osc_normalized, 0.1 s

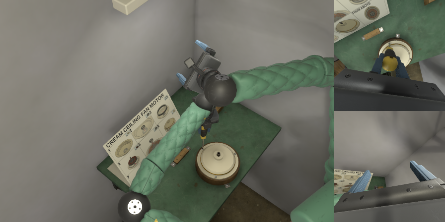R 660 40 1617, 89 -35 -31, -2 -69 72, 110. L 670 -69 1089, 1 0 -100, -51 -86 0, 31. Camera 117 604 2392, 46 -39 -80, -68 -73 -4

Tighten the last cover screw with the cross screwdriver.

[0.002, 0.000, -0.001, 0.000, 0.000, 0.000, -1.00, 0.001, 0.006, 0.003, -0.010, -0.004, 0.263, 0.64]
